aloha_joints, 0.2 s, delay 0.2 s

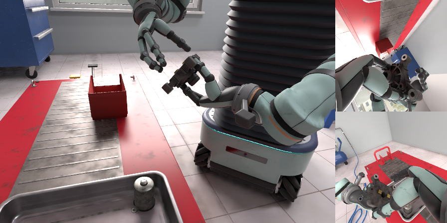R joints 14 25 2 120 72 -66 55, 496 -162 539, -2 81 -59, 98 -10 -17, 81, tips 13 -8 104, 17 86 105, 4 87 105. L joints 53 -1 -18 45 132 -90 107, 494 -133 508, -2 -79 62, 35 57 74, 61, tips 13 -3 105, 17 -75 108, 4 -77 106. Torso joints 22. Camera 874 31 633, -78 -42 -46, -49 87 3
[0.916, -0.011, -0.318, 0.791, 2.298, -1.569, 1.863, 0.75, 0.013, -0.003, 0.105, 0.017, -0.075, 0.108, 0.004, -0.077, 0.106, 0.253, 0.431, 0.029, 2.091, 1.257, -1.152, 0.966, 1.00, 0.013, -0.008, 0.104, 0.017, 0.086, 0.105, 0.004, 0.087, 0.105, 0.022]

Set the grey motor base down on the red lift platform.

[0.916, -0.011, -0.318, 0.792, 2.297, -1.568, 1.864, 0.57, 0.014, -0.043, 0.097, 0.016, -0.062, 0.108, 0.004, -0.063, 0.103, 0.262, 0.360, -0.031, 2.053, 1.161, -1.113, 0.942, 0.96, 0.013, -0.006, 0.105, 0.017, 0.085, 0.105, 0.004, 0.085, 0.105, 0.022]
